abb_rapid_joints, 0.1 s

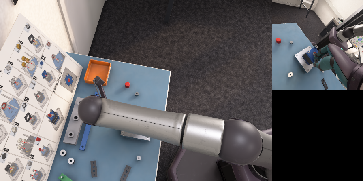R joints 11 47 -23 60 -1 108 150, 492 -233 107, 1 1 -100, -100 2 -1, 8, tips 15 34 125, 24 57 126, 7 58 126, -10 41 66, -22 39 59. Torso joints 610. Base. Camera 584 14 925, -15 -40 -91, -97 24 6
MoveAbsJ [10.8,47.0,-22.5,60.3,-0.8,107.7,149.9], vmax, fine, tool0;
g_MoveTo 8.3;
Set_thumb [14.8,34.5,125.3];
Set_index [24.0,57.1,126.3];
Set_middle [6.7,58.5,125.7];
Set_ring [-9.9,40.5,66.3];
Set_little [-21.5,38.8,59.5];
Set_torso [609.9];
Set_base [0.0,0.0,0.0];

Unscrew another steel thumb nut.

MoveAbsJ [4.6,38.1,-19.3,75.0,-19.0,89.1,125.6], vmax, fine, tool0;
g_MoveTo 0.0;
Set_thumb [15.8,44.5,121.3];
Set_index [23.0,53.1,124.3];
Set_middle [5.7,54.5,123.7];
Set_ring [-9.9,40.6,63.3];
Set_little [-20.5,38.8,56.5];
Set_base [-0.1,0.1,0.0];
